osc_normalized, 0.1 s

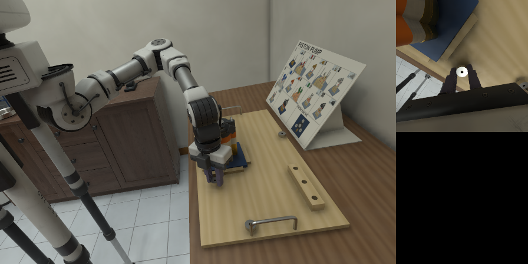R 552 -213 40, 0 0 -100, 51 -86 0, 25. Base. Camera 377 -665 504, 27 81 -52, 90 -41 -17

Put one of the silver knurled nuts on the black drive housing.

[0.010, 0.010, 0.143, 0.000, 0.000, 0.167, 0.72, 0.000, 0.000, 0.000]
